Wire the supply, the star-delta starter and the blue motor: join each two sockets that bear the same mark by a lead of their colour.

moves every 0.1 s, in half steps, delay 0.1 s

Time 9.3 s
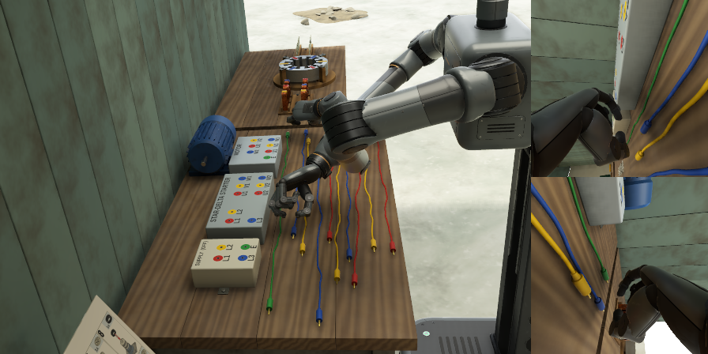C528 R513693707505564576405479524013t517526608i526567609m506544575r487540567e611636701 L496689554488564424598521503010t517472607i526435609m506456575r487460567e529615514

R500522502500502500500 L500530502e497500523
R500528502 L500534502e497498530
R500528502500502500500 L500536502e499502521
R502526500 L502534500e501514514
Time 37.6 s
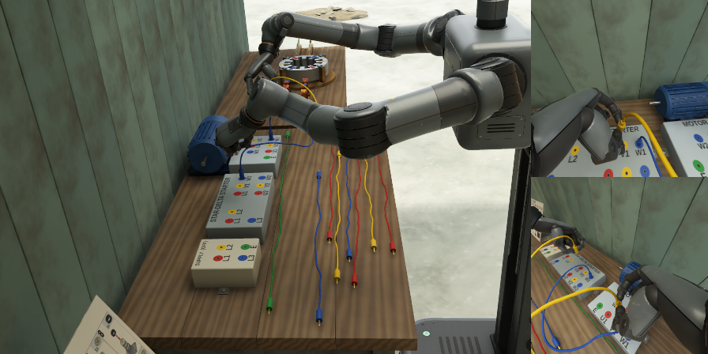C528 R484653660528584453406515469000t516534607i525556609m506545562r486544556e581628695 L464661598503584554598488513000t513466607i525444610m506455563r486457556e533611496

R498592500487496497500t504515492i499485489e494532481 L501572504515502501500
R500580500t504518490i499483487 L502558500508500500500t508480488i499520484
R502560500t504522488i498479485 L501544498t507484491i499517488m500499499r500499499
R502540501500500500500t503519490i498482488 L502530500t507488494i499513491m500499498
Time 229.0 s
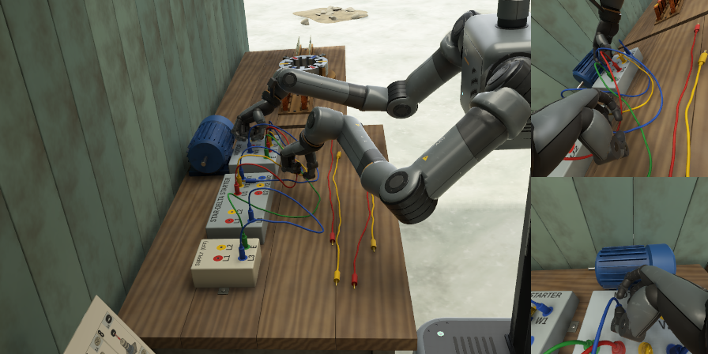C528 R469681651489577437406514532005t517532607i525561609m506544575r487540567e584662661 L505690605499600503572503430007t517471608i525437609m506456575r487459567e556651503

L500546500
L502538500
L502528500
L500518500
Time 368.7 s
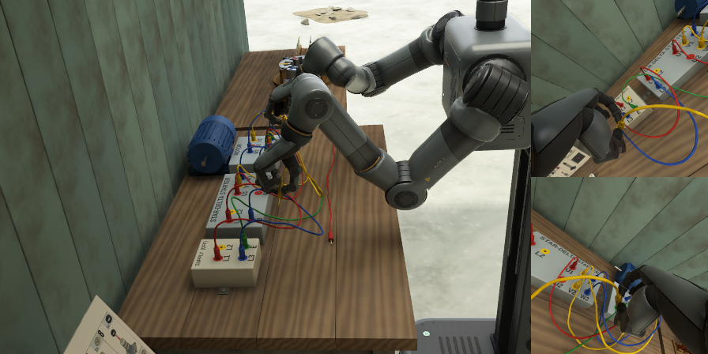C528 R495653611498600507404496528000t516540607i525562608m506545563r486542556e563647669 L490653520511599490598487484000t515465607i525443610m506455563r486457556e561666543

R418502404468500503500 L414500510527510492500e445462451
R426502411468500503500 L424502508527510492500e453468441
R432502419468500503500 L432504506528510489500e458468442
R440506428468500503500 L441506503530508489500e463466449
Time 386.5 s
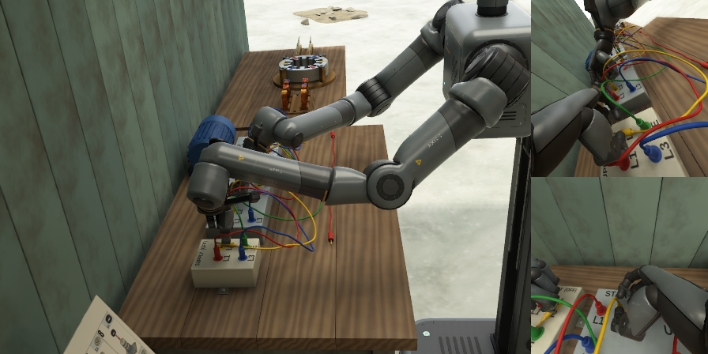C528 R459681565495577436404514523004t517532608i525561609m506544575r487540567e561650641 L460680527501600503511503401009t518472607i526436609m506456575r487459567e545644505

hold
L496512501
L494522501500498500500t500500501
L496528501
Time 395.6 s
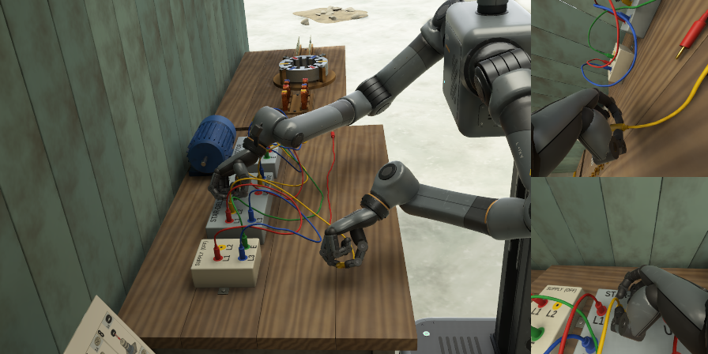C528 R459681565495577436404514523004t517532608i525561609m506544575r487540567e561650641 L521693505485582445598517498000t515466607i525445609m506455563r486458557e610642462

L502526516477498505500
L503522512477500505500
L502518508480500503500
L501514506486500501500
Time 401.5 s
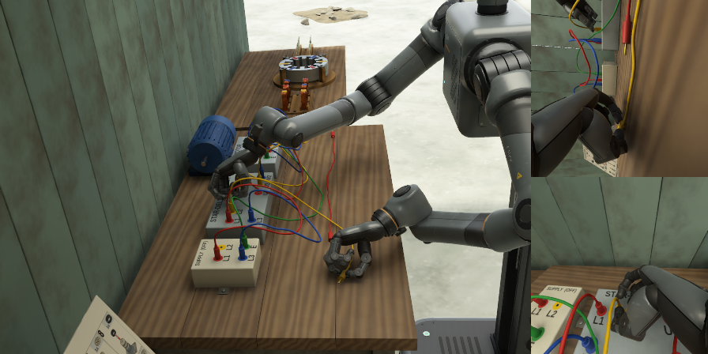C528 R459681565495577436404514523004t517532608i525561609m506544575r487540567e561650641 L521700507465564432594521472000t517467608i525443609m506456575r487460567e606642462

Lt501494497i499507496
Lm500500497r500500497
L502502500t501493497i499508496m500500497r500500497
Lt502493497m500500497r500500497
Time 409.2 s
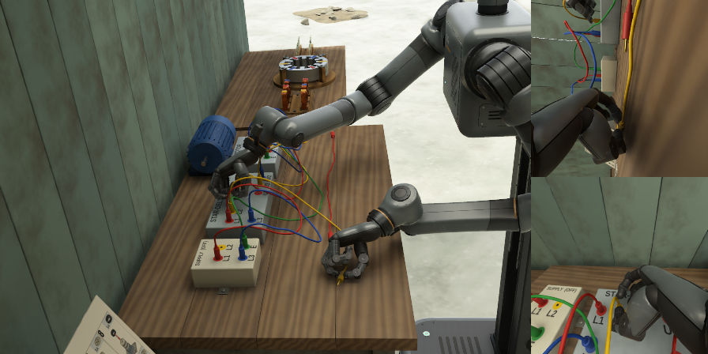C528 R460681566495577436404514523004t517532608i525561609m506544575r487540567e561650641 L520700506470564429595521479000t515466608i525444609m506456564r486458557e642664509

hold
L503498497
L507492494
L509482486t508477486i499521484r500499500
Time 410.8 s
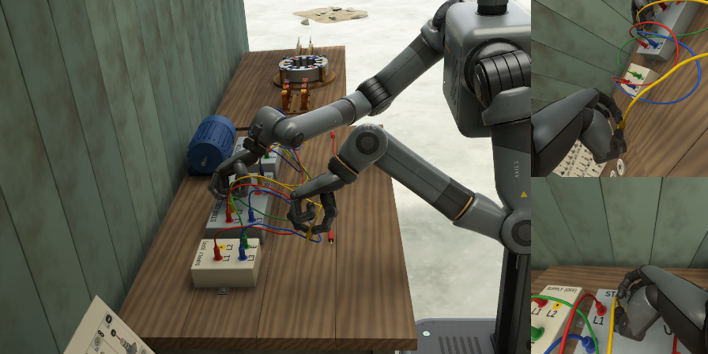C528 R459681565495577436404514523004t517532608i525561609m506544575r487540567e561650641 L503662499486592463596505474000t516466608i525444609m506454563r486457556e609668492

L424424520529508483500t507476485i498521484
L425430522529506483500t507480488i499518487
L427438521527506483500t506484490i499515490m500500499r500500499
L425448524527508483500t505487493i499512493e399444507
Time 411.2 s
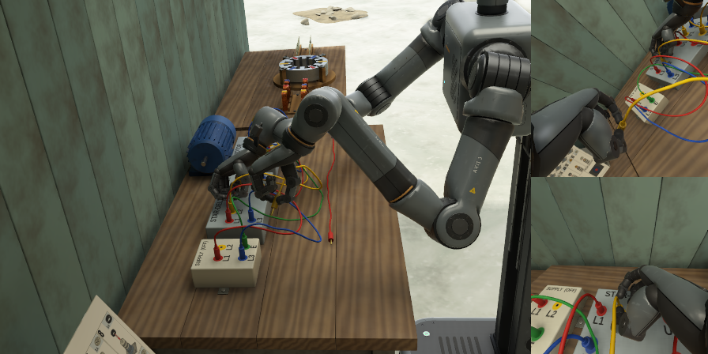C528 R459681565495577436404514524004t517532608i525561609m506544575r487540567e561650641 L487647504498599484595497469000t516466609i525444609m506454563r486457556e575662494

L426458527529508483500e420434484
L431468528529506483500t505486492i499513492m500500501e436432474
L435478528529506483500t505483490i499515490r500500501e446436482
L439486529529506483500t505481488i499517488e451448503
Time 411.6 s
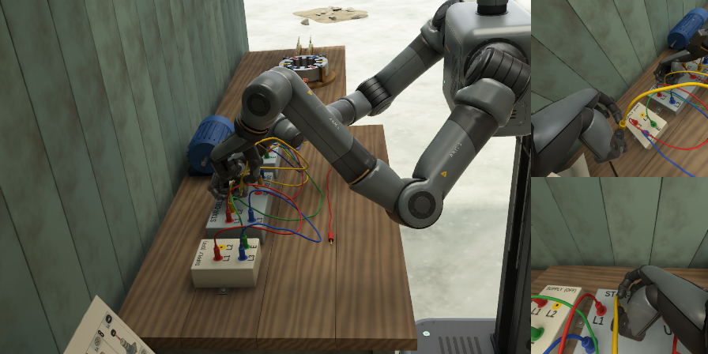C528 R459681565495577436404514523004t517532608i525561609m506544575r487540567e561650641 L472638511512599505592491462001t517466609i525444609m506454562r486457555e556648492

L446494531527506485500t505479487i499519487
L452502532527506485500t506477485i499521484
L457504528527506483500t506475483i498522482
L465504525529506483500
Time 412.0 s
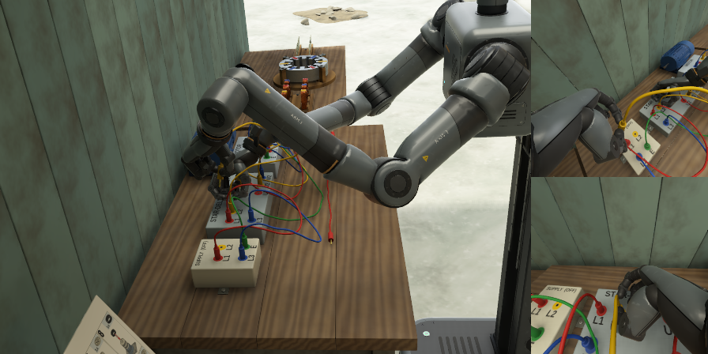C528 R459681566495577436404514523004t517532608i525561609m506544575r487540567e561650641 L461636518526593525588487454000t517466609i525444609m506454563r486457556e545637495

L471504523527506483500
L478512521525506486500t507476484i499521484
L484522520524504486500
L492534518518504490500t506479487i498519487
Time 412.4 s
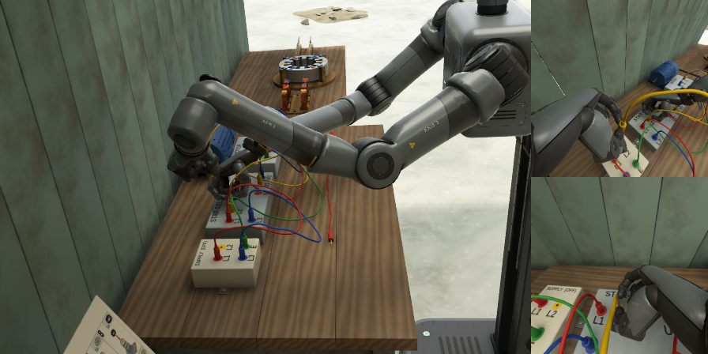C528 R459681565495577436404514523004t517532608i525561609m506544575r487540567e561650641 L456638524540582541584486447000t516466609i525444609m506454563r486457556e538629501

L497544513511502493500t506480487i499518487
L500554508505500497500t506481488i499517488
L501556506t505485491i499514491m500500499r500500499
L503548503t505487493i499512493
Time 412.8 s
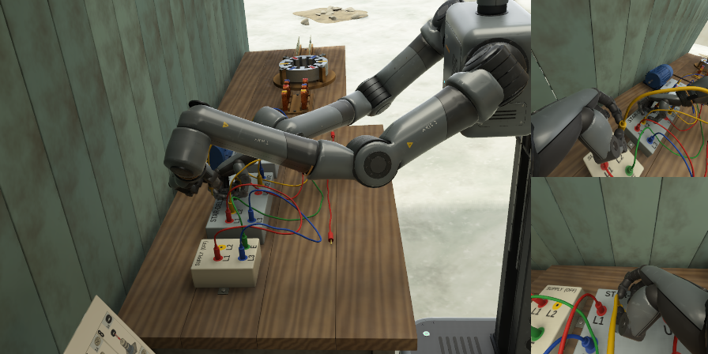C528 R459681565495577436404514523004t517532608i525561609m506544575r487540567e561650641 L455648527544577546582486445000t517466609i525444610m506454563r486457556e538629503

L502540501
L500528500m500500501
L500516500
L500506500
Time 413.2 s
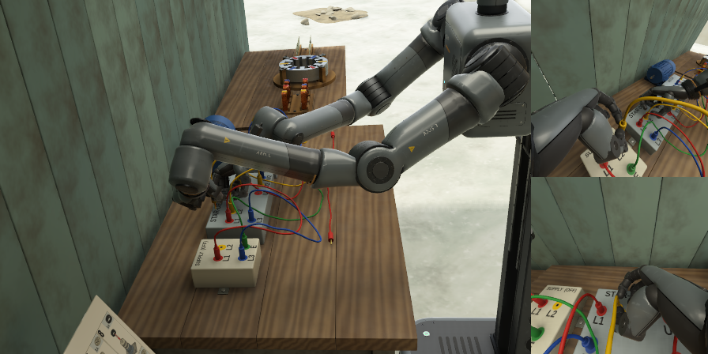C528 R459681565495577436404514523004t517532608i525561609m506544575r487540567e561650641 L455656527544577546582486445001t518466609i525444610m506454563r486457555e539633504

hold
hold
Lt500487493i499511493r500500501
Lt499490495i499509494
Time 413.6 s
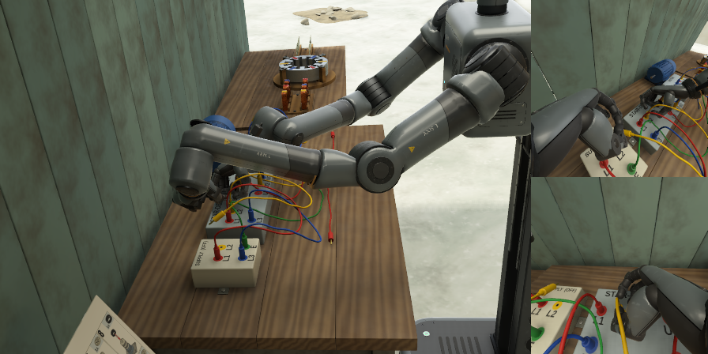C528 R459681565495577436404514523004t517532608i525561609m506544575r487540567e561650641 L455656527544577546582486445000t520460606i524450607m506454563r486457555e539633504

Lt500487494i499511493
Lt502486492i499513491
Lt503483491i499516489
Lt504481488i499518486
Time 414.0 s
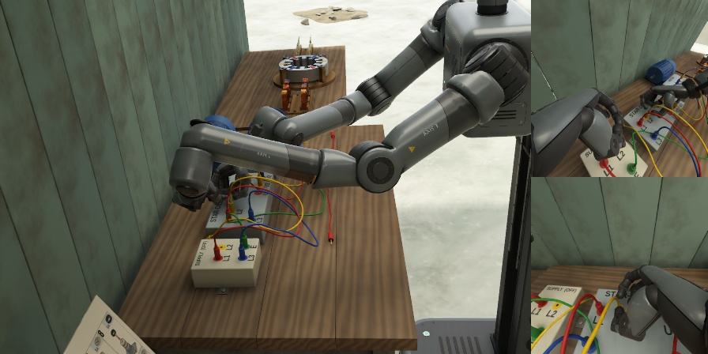C528 R459681565495577436404514523004t517532608i525561609m506544575r487540567e561650641 L455656527544577546582486445000t517459605i524450607m506454563r486457556e539633504

Lt504482490i499517488m500500499r500500499
Lt503487492i499513491m500499497r500499498
Lt503492495i499508494
Lt502496498i500504497r500499498
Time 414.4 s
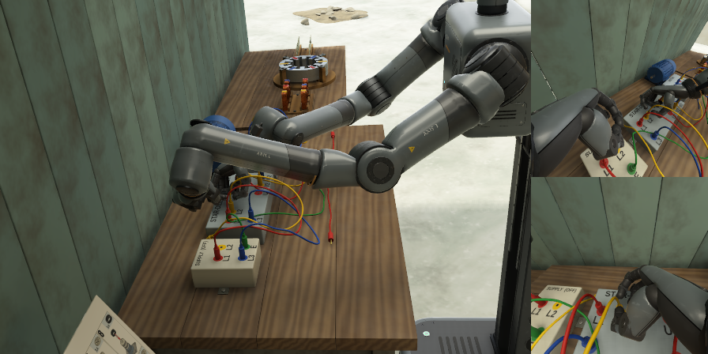C528 R459681565495577436404514523004t517532608i525561609m506544575r487540567e561650641 L455656527544577546582486445000t515458606i524451607m506454561r486456555e539633504

Lt501501500i500499500m500499498r500499498
Lt501502501i500498501m500501501r500500501
Lm500502504r500501503
Lm500502506r500502505
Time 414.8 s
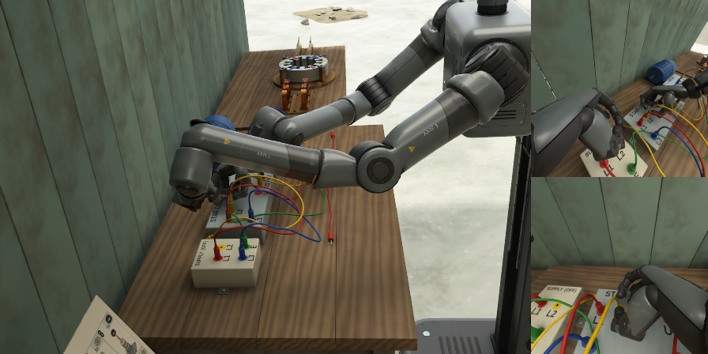C528 R459681565495577436404514523004t517532608i525561609m506544575r487540567e561650641 L455656527544577546582486445000t516460606i524449608m506454561r486457555e539633504

Lm500501506
Lt502491495i499509494m500501504r500501503
Lt504482488i499516487
Lt505479485i499518484m500500499r500500499
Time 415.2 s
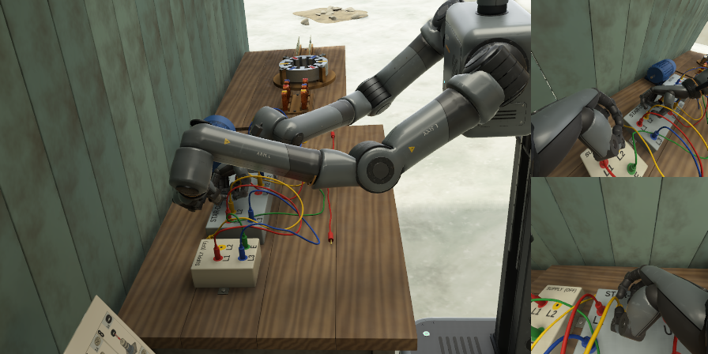C528 R459681565495577436404514523004t517532608i525561609m506544575r487540567e561650641 L455656527544577546582486445000t516459606i524451607m506456567r487459560e539633504

Lt505482487m500500497r500499498
Lt505485489i499514487
Lt503499500i500501500m500499498r500499498
Lt502508506i501491507r500500499
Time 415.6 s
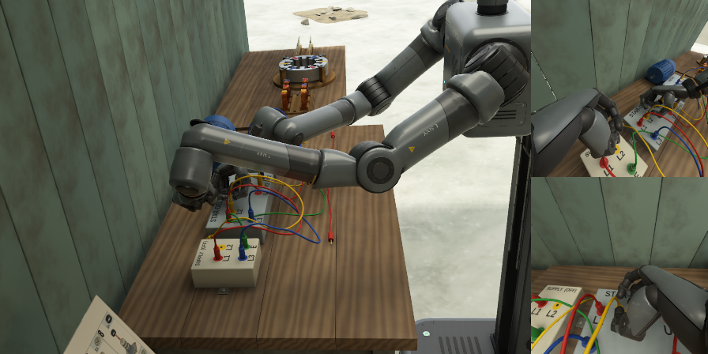C528 R459681565495577436404514523004t517532608i525561609m506544575r487540567e561650641 L455656527544577546582486445000t514450599i524458601m506456565r487458558e539633504

Lt501510506i501490507m500499499r500500499
R500496502t500499500 Lt500509504i501490504
R501492504 L501500496t499514504i501485504m500501504r500501503
R502482510 L500500492t500519504i502481503m500500506r500502508
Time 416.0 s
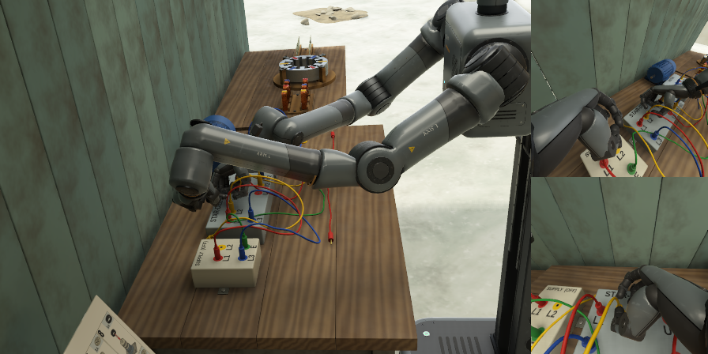C528 R459681566495577436404514523005t517531608i525561609m506544575r487540567e561650642 L455656527544577546582486445000t513459605i524448608m506455564r486458557e539633504

R503468520 L501502485500498500500t501517502i501484501m500502508r500501507
R502456528 L501502479t503511501m500500507r500500506
R503444532 L502502473500498500500i500497500m500500505r500500503
R503438530500498500500 L501502471500498500500t502500500r500501502
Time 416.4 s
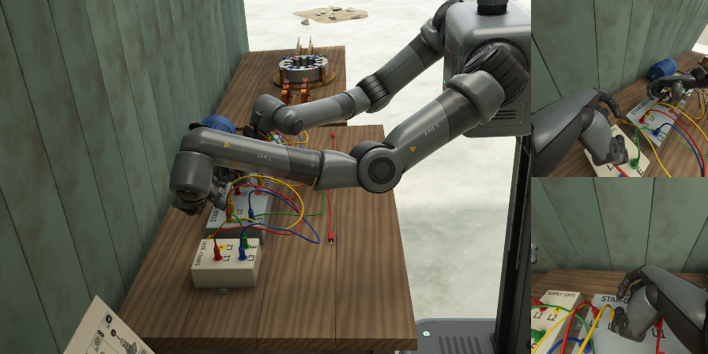C528 R460673571495577436404514524005t517531608i525561609m506544575r487540567e561649645 L455657523544577547583486446017t515477607i526430609m506456573r487459565e539632502

R504436526502496500500 L501502469500496500500i500501500
R502440516506488501500 L501504467i500502500
R501448504511476502500 L502504467500498500500t501499500
R502460491515466501500 L503502469500496500500
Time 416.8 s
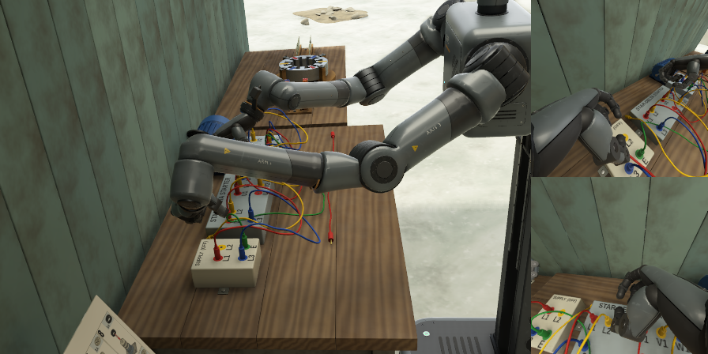C528 R461660575499579438402512517005t517531608i525561609m506544575r487540567e559645650 L455658516543577548584486447016t516476607i526431610m506456575r487460566e539631500

R504474483519460502500 L501504467t501499500
R512486471520458506500 L501504469500498500500
R516492455520456508500 L501502471500498500500t501499500i500501499
R522498444518456508500 L501502477500498500500
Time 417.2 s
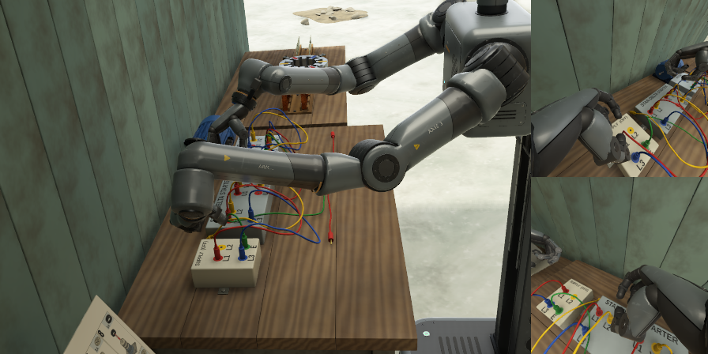C528 R463655571514587452401509489005t517531608i525561609m506544575r487540567e552636650 L455659509542577549585486449015t517475607i526432610m506456575r487460566e540629497

R528498434517458510500e477468471 L500500482500498502500
R532498427517458512500 L501500487
R536498424517458512500
R540498425515458513500
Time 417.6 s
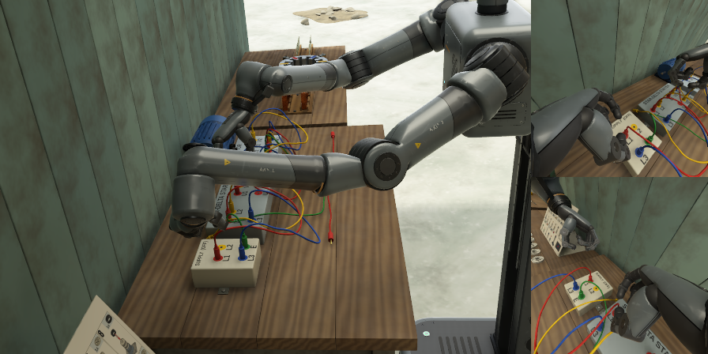C528 R469655556519593470409505458005t517531608i525561609m506544575r487540567e547629643 L455659506541577550586487450014t518475607i526433609m506456575r487460566e540627496

R541498431514456515500
R539498440512456516500
R537498448510456516500
R533498457508458519500 L500500500
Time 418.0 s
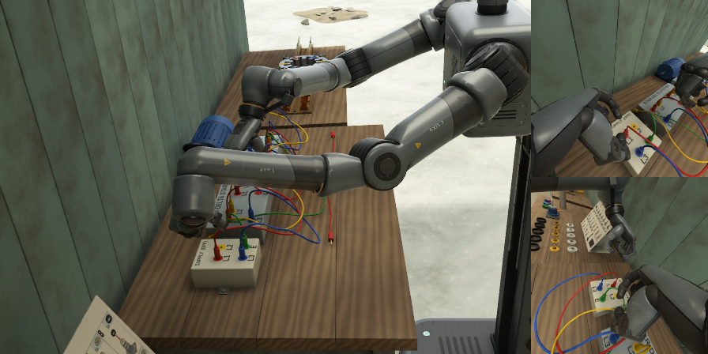C528 R478655542516598486428502430005t517531608i525561609m506544575r487540567e545625634 L455659506541577550586487450014t518475607i526433609m506456575r487460566e540627496

R529500465508458519500
R526506471506458517500
R520516479504462518500
R513528487503470514500
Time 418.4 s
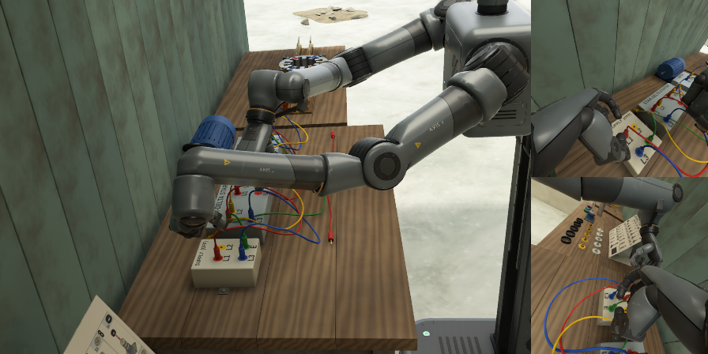C528 R484657534503600496457498410005t517531608i525561609m506544575r487540567e544624629 L455659506541577550586487450014t518475607i526433609m506456575r487460566e539627496

R506540492502484508500
R501550498499494504500
R500558500
R500556500
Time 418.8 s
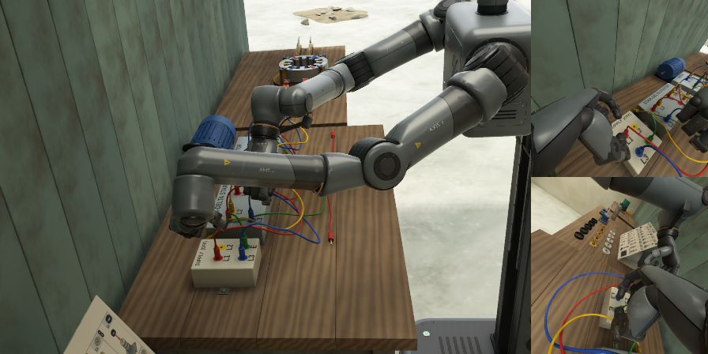C528 R484666533499600497464497407005t517531608i525561609m506544575r487540567e545626629 L455659506541577550586487450014t518475607i526433609m506456575r487460566e539627496

R500548500500500500500
R500534502
R502522500
R502512500
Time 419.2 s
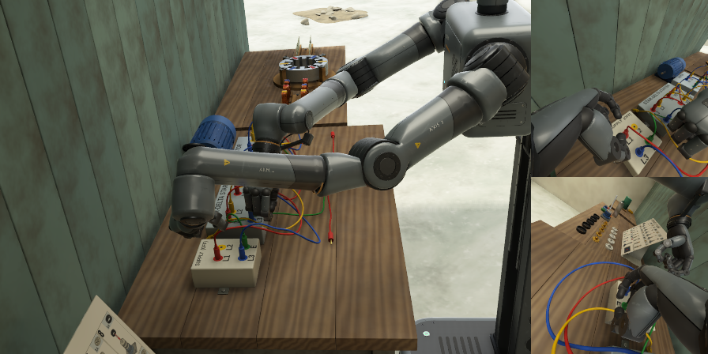C528 R484675533499600497464497407005t517531608i525561609m506544575r487540567e547630628 L455659506541577550586487450014t518475607i526433609m506456575r487460566e539627496

R500504500
hold
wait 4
R500498502
hold
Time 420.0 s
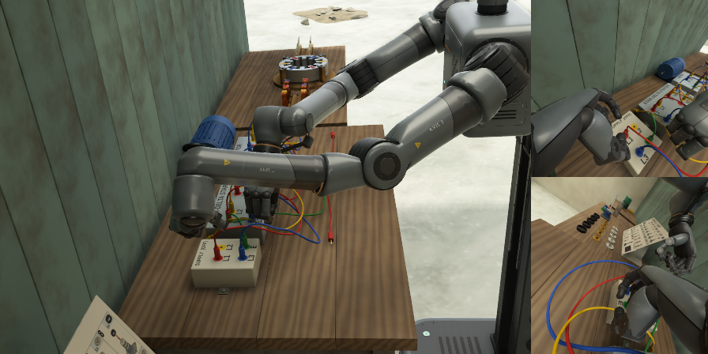C528 R484676533499600497464497407005t517531608i525561609m506544575r487540567e548631627 L455659506541577550586487450014t518475607i526433609m506456575r487460566e539627496

hold
hold
R502514501
R504528501
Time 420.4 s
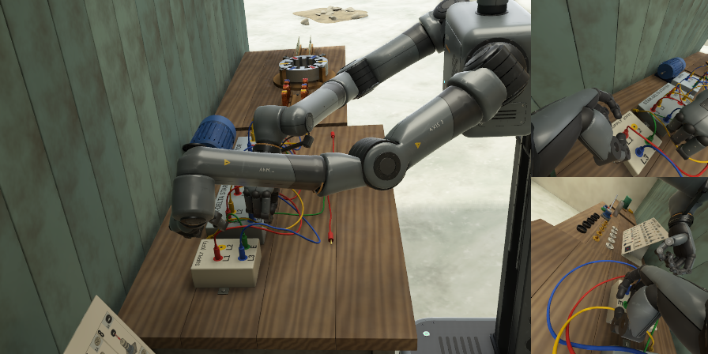C528 R484677534499600497464497407005t517531608i525561609m506544575r487540567e548632628 L455659506541577550586487450014t518475607i526433609m506456575r487460566e539627496

R504534501
R502534501
R500526502
R498516500
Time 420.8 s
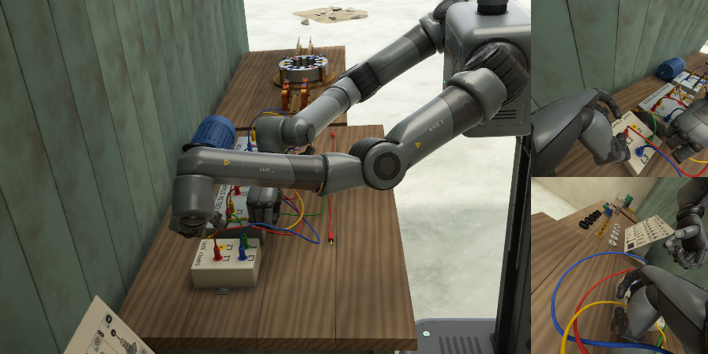C528 R485684534500600497464497407005t517531608i525561609m506544575r487540567e549634627 L455659506541577550586487450014t518475607i526433609m506456575r487460566e539627496

R500508500
hold
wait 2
Rt500505500i499495500
hold
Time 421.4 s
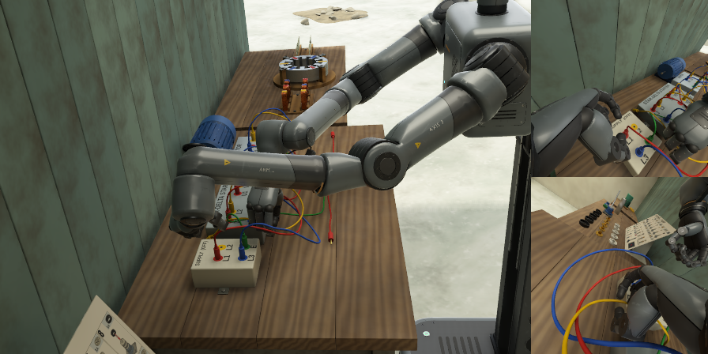C528 R485685534499600497464497407005t517531608i525561609m506544575r487540567e549634627 L455659506541577550586487450014t518475607i526433609m506456575r487460566e539627496

R500500500t500505500i499495500
Rt500503500i499495500
Rt500503500i500495500
Rt500503500i499495500
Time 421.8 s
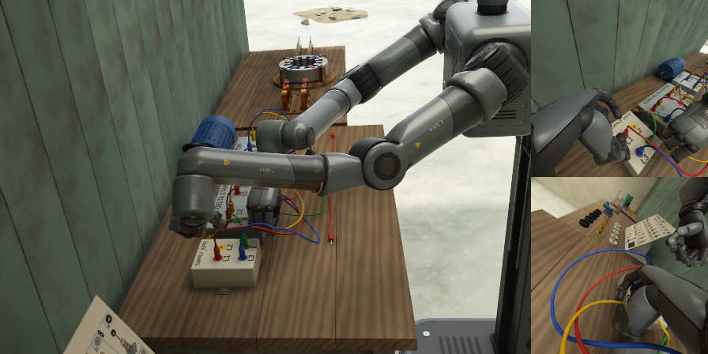C528 R485685534499600497464497407000t517536608i525555609m506544575r487540567e549634627 L455659506541577550586487450014t518475607i526433609m506456575r487460566e539627496

Rt500504499i500495499
Rt500505499i499494498
Rt500502498i500497498
Rt501506496i500494496m500500498r500500498
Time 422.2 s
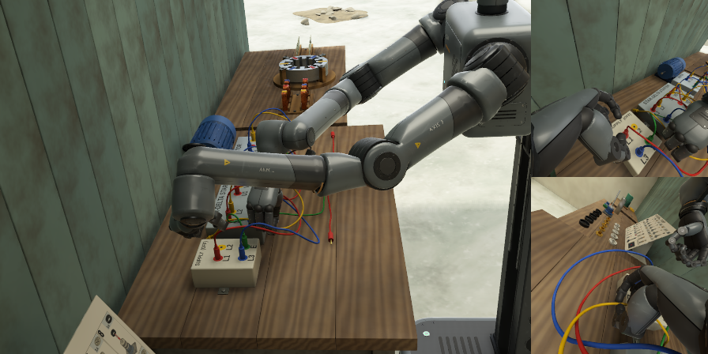C528 R485685534499600497464497407000t517537609i524552610m506544575r487540567e549634627 L455659506541577550586487450014t518475607i526433609m506456575r487460566e539627496

Rt501510495i499491494m500500497r500500497
Rt501511495i499490494
Rm500500497r500500497
Rm500500497r500500497
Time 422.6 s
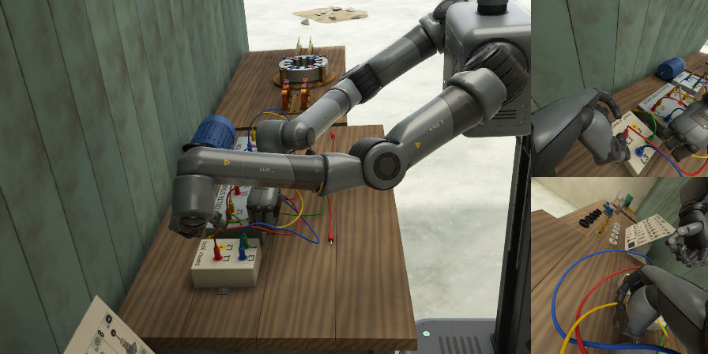C528 R485685534499600497464497407000t517539607i524550608m506544572r487540564e549634627 L455659506541577550586487450014t518475607i526433609m506456575r487460566e539627496

Rm500500497r500500497
Rm500500497r500500497
Rm500500497r500500497
Rm500500497
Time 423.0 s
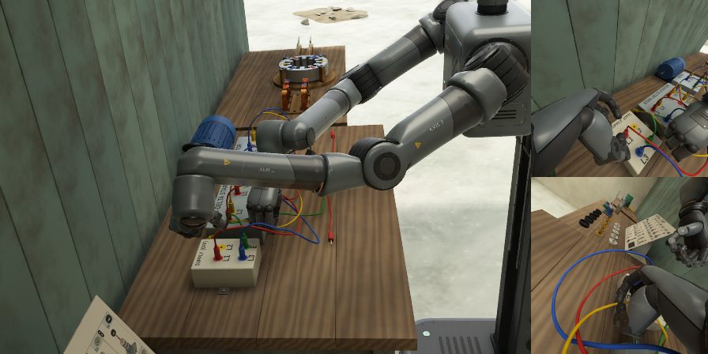C528 R485685534499600497464497407000t517539607i524549608m506544569r487540561e549634627 L455659506541577550586487450014t518475607i526433609m506456575r487460566e539627496

Rm500500497r500501498
Rm500500497r500501498
Rm500501498
Rm500501498r500501499
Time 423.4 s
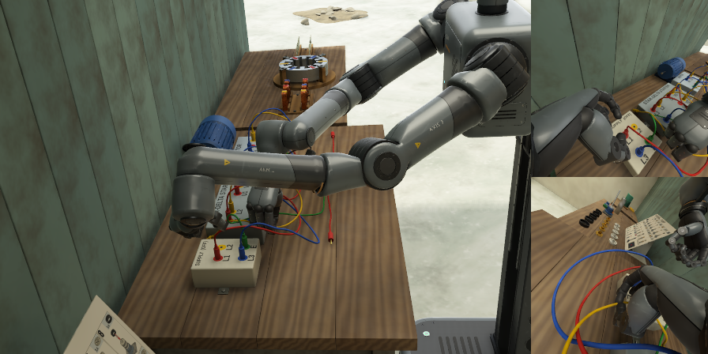C528 R485685534499600497464497407000t517539607i524549608m506544565r487541558e549634627 L455659506541577550586487450014t518475607i526433609m506456575r487460566e539627496

hold
Rr500501499
hold
R500498500
R500496500
R500488500
R500480502
